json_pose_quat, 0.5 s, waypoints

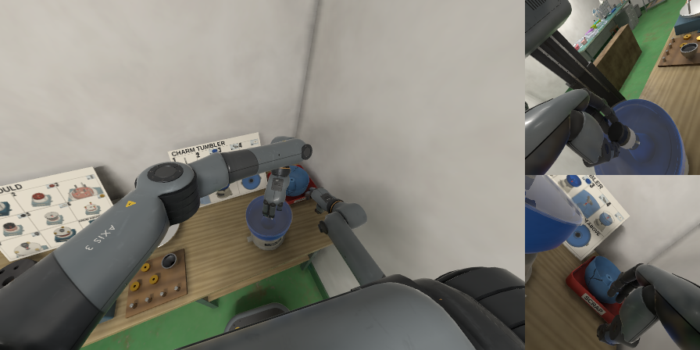R 468 -336 117, 30 -8 -95, 94 17 29, 46, tips 17 15 123, 26 78 124, 6 78 124, -13 40 67. L 438 -132 219, -1 0 -100, 89 -45 -1, 22, tips 10 -30 122, 26 -72 124, 6 -65 124, -14 -42 56. Base. Head -14 49. Camera 125 -22 770, 64 -16 -75, -25 -97 0
{"right": {"position": [0.468, -0.336, 0.117], "rotation": [0.143, 0.641, 0.751, 0.068], "gripper": 0.046, "thumb": [0.017, 0.015, 0.123], "index": [0.026, 0.078, 0.124], "middle": [0.006, 0.078, 0.124], "ring": [-0.013, 0.040, 0.067]}, "left": {"position": [0.438, -0.132, 0.219], "rotation": [0.002, -0.850, -0.526, 0.003], "gripper": 0.022, "thumb": [0.010, -0.030, 0.122], "index": [0.026, -0.072, 0.124], "middle": [0.006, -0.065, 0.124], "ring": [-0.014, -0.042, 0.056]}, "base": [0.000, 0.000, 0.000], "head": [-0.251, 0.848]}

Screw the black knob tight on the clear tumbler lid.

{"right": {"rotation": [0.143, 0.641, 0.751, 0.067], "index": [0.027, 0.078, 0.124], "middle": [0.006, 0.077, 0.124], "ring": [-0.013, 0.040, 0.066]}, "left": {"position": [0.441, -0.128, 0.219], "rotation": [0.001, -0.850, -0.528, 0.001], "gripper": 0.045, "thumb": [0.014, -0.015, 0.123], "index": [0.027, -0.082, 0.124], "middle": [0.006, -0.079, 0.124], "ring": [-0.014, -0.041, 0.061]}, "base": [0.000, 0.000, 0.002]}
